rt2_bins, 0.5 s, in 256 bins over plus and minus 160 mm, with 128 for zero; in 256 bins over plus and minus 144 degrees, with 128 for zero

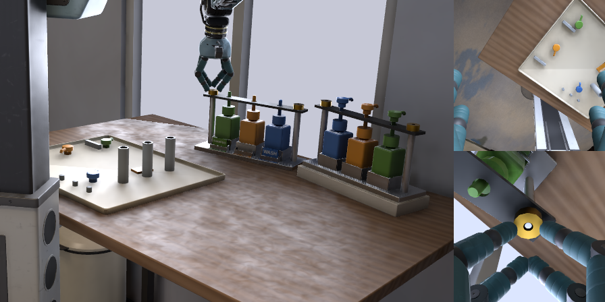R 622 -294 170, 15 3 -99, -24 97 0, 18, tips 18 -18 130, 19 17 130, -19 4 131, -19 -7 130. L 472 145 452, 0 0 -100, 0 -100 0, 112, tips 19 66 131, 19 -66 131, -19 -66 131, -19 66 131. Base. Camera -1075 -464 478, 96 7 -28, 9 -99 6

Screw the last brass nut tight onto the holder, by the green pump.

0 128 127 128 128 128 126 249 127 126 129 127 131 130 128 131 130 128 125 130 128 128 128 128 128 128 0 128 128 128 128 128 128 128 128 128 128 128 128 128 128 128
